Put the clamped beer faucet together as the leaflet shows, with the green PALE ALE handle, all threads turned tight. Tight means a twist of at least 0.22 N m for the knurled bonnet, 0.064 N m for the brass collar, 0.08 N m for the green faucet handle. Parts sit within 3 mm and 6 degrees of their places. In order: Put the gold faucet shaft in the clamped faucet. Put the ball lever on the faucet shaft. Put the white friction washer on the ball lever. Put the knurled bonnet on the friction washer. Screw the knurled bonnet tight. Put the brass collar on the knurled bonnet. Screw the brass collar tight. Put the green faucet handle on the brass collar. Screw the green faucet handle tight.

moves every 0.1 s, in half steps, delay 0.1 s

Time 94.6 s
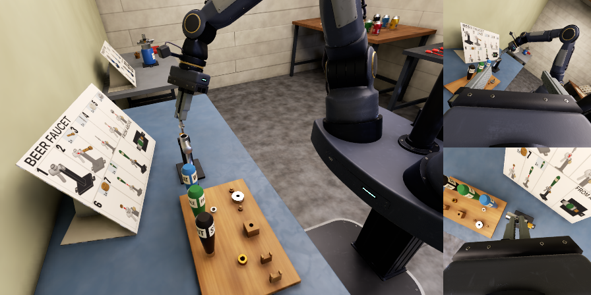C536 R467577391468588466427500568008e553485404 L561532297440507580570456556110e644483293

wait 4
R502498498
hold
hold
hold
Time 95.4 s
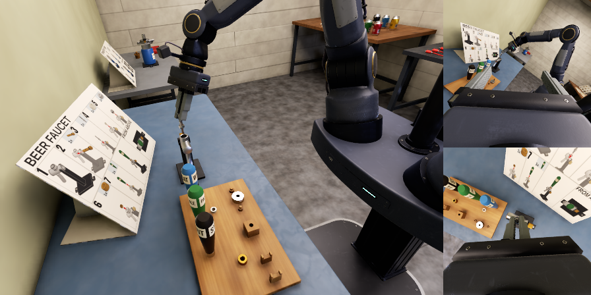C536 R467577390468588466427500568008e553485404 L561532297441507580570456556110e644483293

R502512502
R502526502
R502534502
R502532502
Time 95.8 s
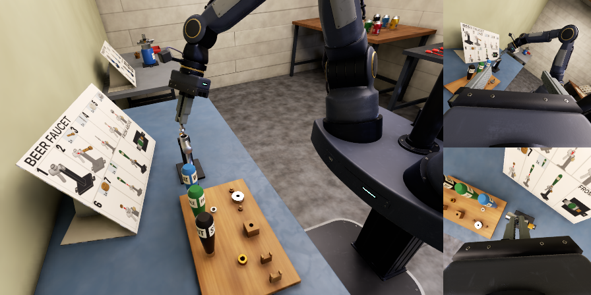C536 R467580390468588466426500568008e552485404 L561532297441507580570456556110e644483293

R502524500
R502520500
R502516502
R504514502
